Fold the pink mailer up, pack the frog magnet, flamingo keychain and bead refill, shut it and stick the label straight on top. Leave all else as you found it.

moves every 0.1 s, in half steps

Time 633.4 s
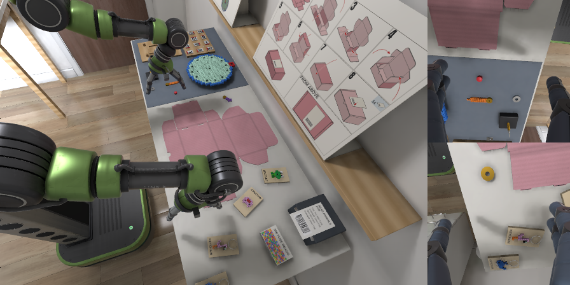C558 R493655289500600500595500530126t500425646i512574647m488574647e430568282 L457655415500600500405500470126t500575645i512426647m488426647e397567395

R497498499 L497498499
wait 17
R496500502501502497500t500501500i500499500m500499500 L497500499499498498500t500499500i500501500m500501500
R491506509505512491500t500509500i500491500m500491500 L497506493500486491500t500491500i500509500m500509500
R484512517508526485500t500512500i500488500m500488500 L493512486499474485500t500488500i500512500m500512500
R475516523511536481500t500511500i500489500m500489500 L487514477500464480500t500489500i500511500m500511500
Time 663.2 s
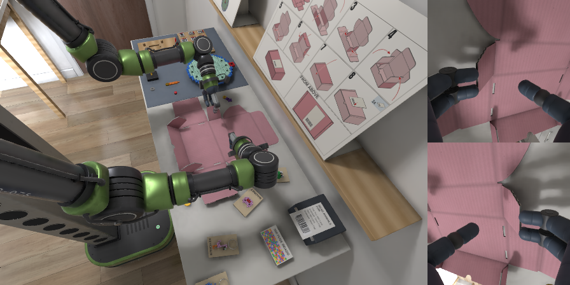C558 R526665341488593534530536412046t500468629i512530629m488530629e455608285 L507665395512593466531464412045t500532630i512470629m488470629e417608394

R481488544516498506500 L515488453482500495500
R482502542516498506500i500498501m500498501 L513502456485500496500i500502501m500502501
R481514540515498508500i500501502m500501502 L512514459484502499500i500499502m500499502
R483524539515498513500i500504503m500504503 L512524459480504500500i500496503m500496503
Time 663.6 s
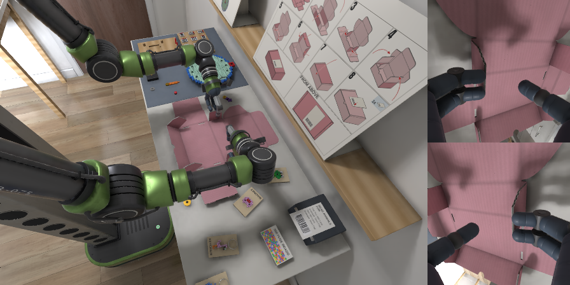C558 R523664349485590542530545416039t500468629i512523628m488523628e455607286 L510664387514590458530456415039t500532630i512477627m488477628e418608393

R483534539513494518500i500507504m500507504 L512532459478506504500i500493504m500493504
R488530536514492520500i500506503m500506502 L512530464478508506500i500493503m500494502
R488526530511490519500i500505501m500504500 L510524471479508508500i500495502
R487524524509492518500i500504501 L505526473482510509500i500496501
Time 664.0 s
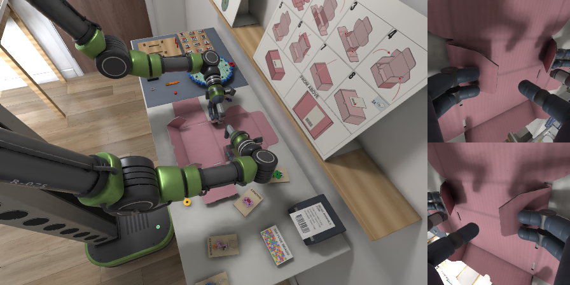C558 R521670355472584547528554421046t500468629i512531631m488531631e462605289 L512670381508584446528446420046t500532630i512469631m488470631e424605395

R489524519505492515500 L505526478486508509500i500497501
R492524515503494512500 L502524481490508507500i500497500
R494516510 L501516488
R495508504502498504500i500501500 L499506494496502502500i500499500
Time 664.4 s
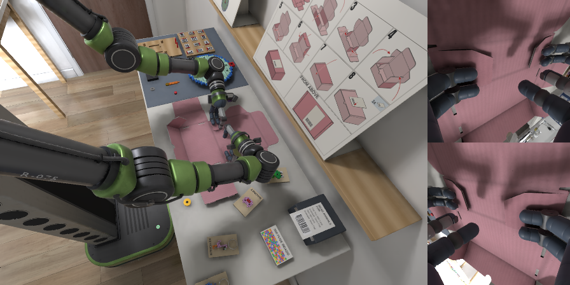C558 R520673357466581548527557422047t500468629i512533631m488531631e470600292 L512673378503581441527443422047t500532630i512467631m488469631e433601397

hold
Li500500501
Ri500500501 Li500501501
R496500500498498501500t500504500i500496500m500496500 L497502499501500502500t500496500i500505500m500505500
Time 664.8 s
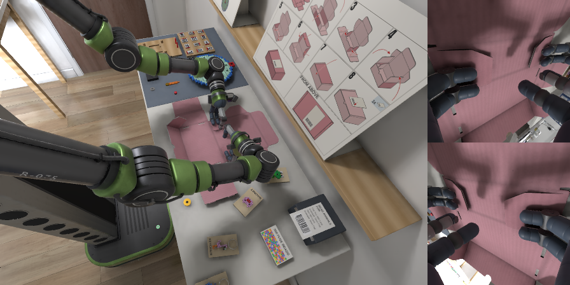C558 R520673357465581547527557422047t500468629i512533631m488531631e471599292 L513673378503581441527443422047t500532630i512467631m488469631e433600398

R496490497488496503500i500495500m500495500 L496492502507504510500t500495500i500506500
R498480492474492506500t500505500i500495500m500495500 L492480506517508521500t500495500m500505500
R502468481464490508500t500505500i500495500m500495500 L490466516524510528500t500495500i500505500m500505500
R502464472459490506500t500505500i500495500m500495500 L484464523528510531500t500495500i500505500m500505500
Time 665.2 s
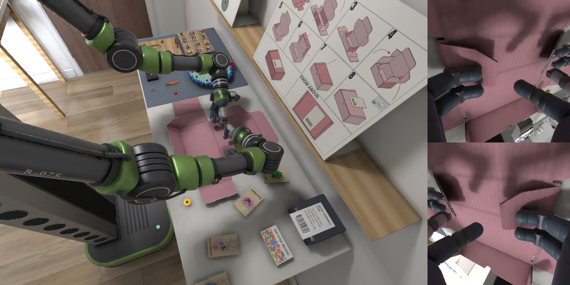C558 R520670355461586533529545416036t500474629i512527631m488526630e471599294 L511670380490586450530455416035t500526630i512473631m488475631e434600397

R503468465456492505500t500504500i500495500m500495500 L481470529531510532500t500495500i500505500m500505500
R504480463456492505500t500504500i500495500m500495500 L480480534531508532500t500495500i500505500m500505500
R508494461463498506500t500504500i500495500m500495500 L481494535524502528500t500495500i500505500m500505500
R508508461469504506500t500504500i500495500m500495500 L483506535520496524500t500495500i500505500m500505500
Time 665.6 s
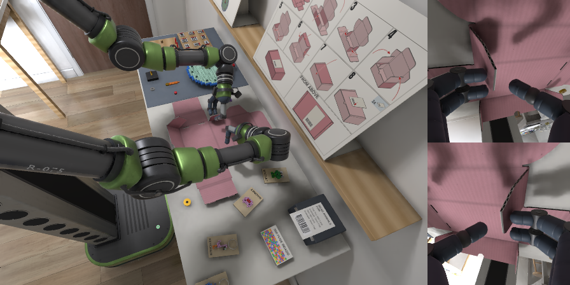C558 R521667348457590510531525408025t500478629i512521631m488520630e473597296 L508667386472590465533475409023t500520630i512479631m488481631e437598396

R508516461476508505500t500504500i500495500m500495500 L483516535516492519500t500495500i500505500m500505500
R507518463476506505500t500504500i500495500m500495500 L484516532515492517500t500495500i500505500m500505500
R506512475475500507500t500504500i500495500m500495500 L489512523517500521500t500495500i500505500m500505500
R503504488473494508500t500504500i500495500m500495500 L493506512516506525500t500495500i500505500m500505500
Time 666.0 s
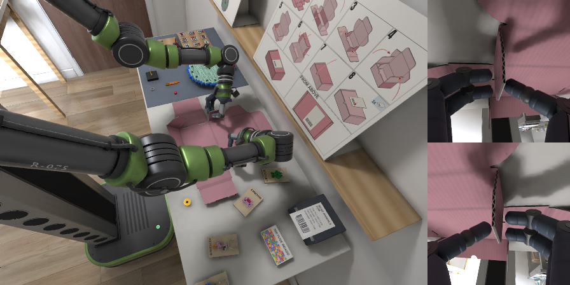C558 R522670343453588497528512405015t500483629i512515631m488514630e476595297 L505670392462589473538488408012t500514630i512484631m488487631e440596398

R501500497473490508500t500504501i500495500m500495500 L497500504516512525500t500495500i500505500m500505500
R499498498476488509500t500504501i500495500m500495500 L497498499513512523500t500495500i500505500m500505500
R497496499482492509500t500505500i500495500m500495500 L497498499509508515500t500495500i500505500m500505500
Rt500505500i500495500m500495500 L496496497504504509500t500495500i500505500m500506500
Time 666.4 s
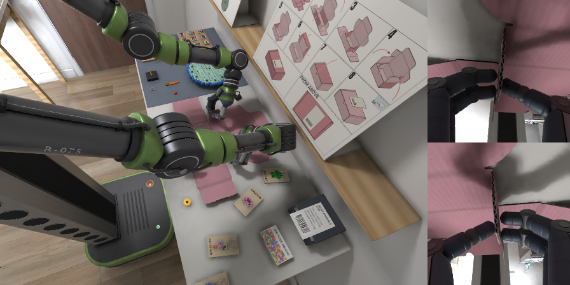C558 R523670342449584483533501406004t500488630i512510631m488509631e484586303 L505670392450585482533500406001t500509630i512490631m488491631e450588398

Rt500505500i500495500m500495500 Lt500500499i500505500m500501499
R496496500t500503500i500495500m500499500 L495496498499500503500t500501500i500505500
R496496502500500500500t500505496i500497497m500496497 L497498499t500494496i500503498m500506497
R496498502501500497500t500510492i500494495m500492494 L498498501499500498500t500487492i500506495m500509495
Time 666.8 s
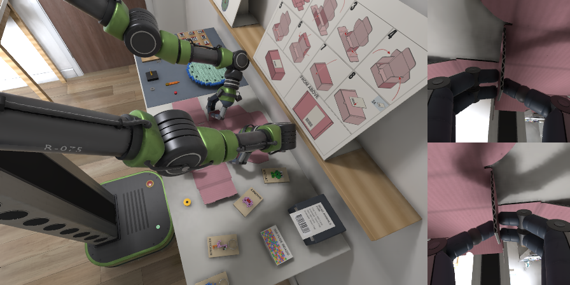C558 R523670342448584482533500406000t500491629i512507631m488507631e486585304 L505670392448584482533500406000t500509630i512493631m488493631e452587398

R496500500504500489500t500514489i500491493m500489493 L496500500505500487500t500483488i500509493m500512493
R493502499509500476500t500512491 L493502499509500476500t500485489
R487500495511500468500t500512491i500491495m500489494 L487502495511500468500
R481498493514500460500 L481500493513500463500m500512494
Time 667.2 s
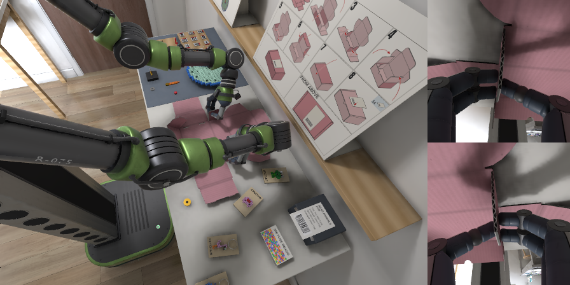C558 R522670342461591486533500406000t500492628i512506630m488507630e476594300 L505670392460591486533500405000t500507629i512493630m488493630e442595395

R479500492516500459500t500512492 L479502492515500457500t500487491
R479502492515500457500 L478502491515498457500
R476502491515500457500 L476504491514500456500
R474502492515500457500 L473504490515500457500
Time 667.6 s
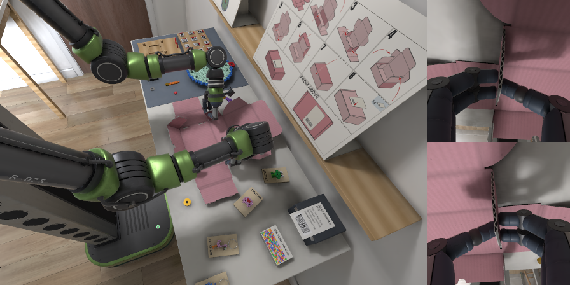C558 R520670341485599495533500406000t500492628i512506630m488507629e458606292 L502670391485599495533500406000t500507629i512493630m488493630e424606390

R472504491515500457500 L472506491515500457500
R471504490514500460500 L471506490514500460500
R468504489515500462500 L470506488513500461500
R468506489513500463500 L467508487513500461500
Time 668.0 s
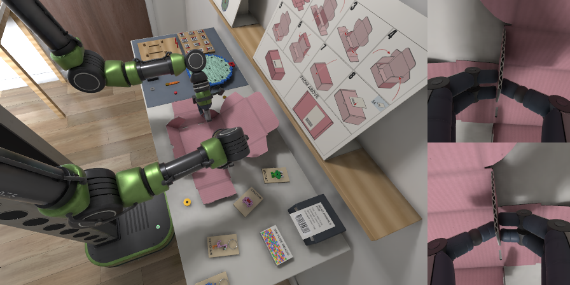C558 R516670340509600503533500406000t500492628i512506630m488507630e441612285 L498670390509600503533500405000t500507629i512493630m488493630e406612385

R466510489514500465500 L465512488512498464500
R464514490512500465500 L465516486511498466500
R464520490511500468500 L465522486511500468500
R466526489511500468500 L466528485511500468500
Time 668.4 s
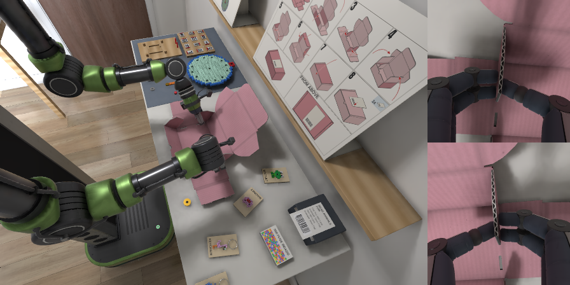C558 R511672338529595510533500406000t500492628i512507629m488507630e426613277 L494672388529595510533500406000t500507628i512492629m488492631e389613381

R468532489510500471500 L467534487510500471500
R472536491510500475500 L472538487508500474500
R477532493508500483500 L478534491505500482500
hold
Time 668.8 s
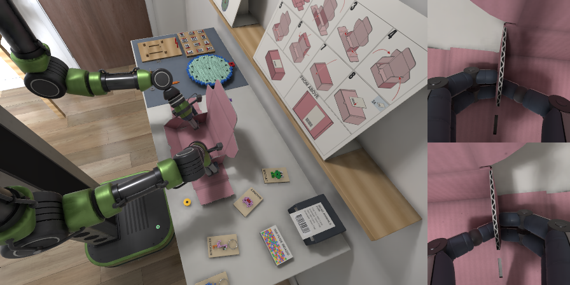C558 R507677337542589515533500406000t500492627i512507629m488507631e415613272 L490677386542589515533500406000t500506628i512492629m488492632e378613379

R493512499501500497500t500511493i500490495m500488492
L495508498500500500500
hold
R497506499 L496506497
